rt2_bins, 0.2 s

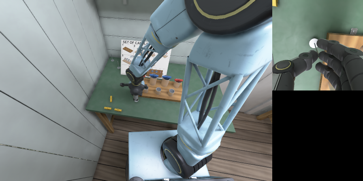R 455 176 69, 16 -2 -99, 97 -16 16, 0, tips 0 -11 175, 30 6 177, 0 12 179, -30 6 177. Base. Camera 13 200 745, 58 -3 -82, -5 -100 0

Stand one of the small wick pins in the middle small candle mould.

0 130 122 148 128 128 128 255 128 128 128 128 128 128 128 128 128 128 128 128 128 128 128
